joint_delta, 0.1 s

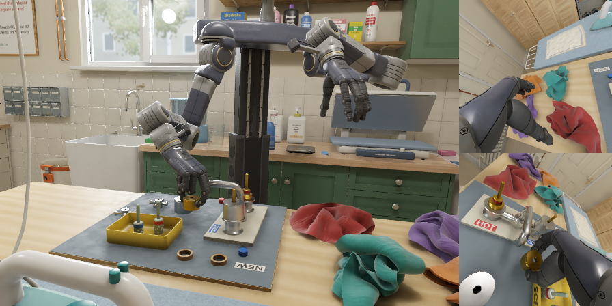R joints 72 26 -46 84 53 -88 -66, 442 -359 79, 0 0 -100, 72 69 0, 37, tips 15 20 124, 24 72 125, 6 72 125, -10 40 61, -21 39 55. L joints 10 82 -73 86 45 -93 68, 546 -16 310, 0 0 -100, -100 0 0, 96, tips 15 12 123, 21 -106 124, 4 -106 125, -13 -107 122, -28 -104 102. Torso joints 720. Base. Camera 1223 -492 352, -94 28 -18, 28 96 3

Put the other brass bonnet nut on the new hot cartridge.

R483538515558531430549485t501516496i499490498m500490497r500501498l500500498 B500500500
